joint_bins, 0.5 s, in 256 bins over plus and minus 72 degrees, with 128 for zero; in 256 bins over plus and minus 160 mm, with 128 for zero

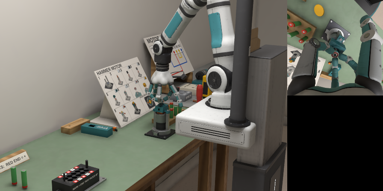R joints 21 6 133 0 41 -90, 407 -132 1004, 0 0 -100, 35 94 0, 18, tips 0 -17 132, 93 -30 143, 10 14 133, -10 14 132, -94 -31 143. Torso joints 722. Base. Camera -528 1589 1594, 49 -82 -27, -86 -52 0

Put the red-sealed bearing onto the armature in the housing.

128 129 128 128 126 128 23 128 128 128 128 128 128 128 128 127 128 128 128 128 128 128 128 128 128 128
